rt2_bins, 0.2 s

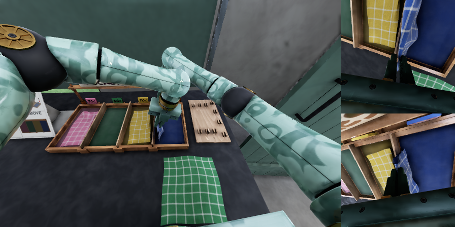R 637 -17 931, 4 31 -95, -11 -95 -31, 2. L 472 -1 928, 4 32 -95, -12 -94 -33, 8. Base. Head -8 47. Camera 169 -11 1315, 68 -9 -73, -14 -99 0

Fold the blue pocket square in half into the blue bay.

0 130 130 125 130 128 128 254 130 130 125 132 128 128 238 128 128 128 128 128
